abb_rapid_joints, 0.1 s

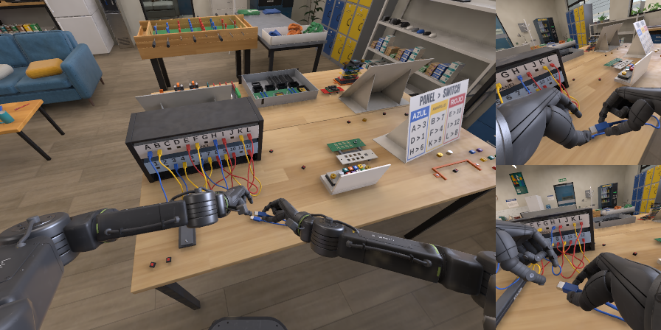R joints 35 54 -78 123 -5 -36 124, 423 -55 136, 9 75 -66, 99 -12 1, 4, tips 13 26 104, 14 48 105, 5 38 52, -9 35 47, -18 35 42. L joints 49 40 -80 124 21 -59 94, 430 -7 169, -4 -51 -86, -100 8 0, 15, tips 12 -20 105, 13 -59 106, 6 -37 62, -9 -34 55, -18 -33 50. Torso joints 872. Base. Head 0 48. Camera 132 -1 690, 67 0 -75, 0 -100 0
T_ROB_R: MoveAbsJ [34.6,53.7,-78.0,122.7,-5.1,-35.9,123.6], vmax, fine, tool0;
T_ROB_R: g_MoveTo 4.1;
T_ROB_R: Set_thumb [13.4,26.2,104.1];
T_ROB_R: Set_index [14.2,48.1,105.0];
T_ROB_R: Set_middle [5.3,37.7,52.4];
T_ROB_R: Set_ring [-8.6,35.5,46.7];
T_ROB_R: Set_little [-18.4,35.2,42.4];
T_ROB_L: MoveAbsJ [48.8,39.7,-79.6,123.6,20.8,-59.3,94.4], vmax, fine, tool0;
T_ROB_L: g_MoveTo 15.3;
T_ROB_L: Set_thumb [12.4,-20.1,104.7];
T_ROB_L: Set_index [12.5,-59.0,105.9];
T_ROB_L: Set_middle [5.7,-37.0,62.1];
T_ROB_L: Set_ring [-8.6,-33.7,55.4];
T_ROB_L: Set_little [-18.1,-32.8,50.0];
Set_torso [871.9];
Set_base [0.0,0.0,0.0];
Set_head [0.0,48.1];

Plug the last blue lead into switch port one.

T_ROB_R: g_MoveTo 0.0;
T_ROB_R: Set_thumb [14.7,36.4,101.0];
T_ROB_R: Set_index [15.6,37.3,101.0];
T_ROB_R: Set_middle [5.3,37.7,52.3];
T_ROB_R: Set_ring [-8.9,34.9,47.5];
T_ROB_R: Set_little [-18.0,35.2,42.3];
T_ROB_L: MoveAbsJ [46.9,39.8,-80.9,115.6,20.9,-49.1,90.2], vmax, fine, tool0;
T_ROB_L: g_MoveTo 17.1;
T_ROB_L: Set_thumb [12.5,-18.7,104.7];
T_ROB_L: Set_index [12.5,-60.0,105.9];
T_ROB_L: Set_middle [5.7,-37.0,61.9];
T_ROB_L: Set_ring [-8.7,-33.8,54.6];
T_ROB_L: Set_little [-17.5,-33.1,49.8];
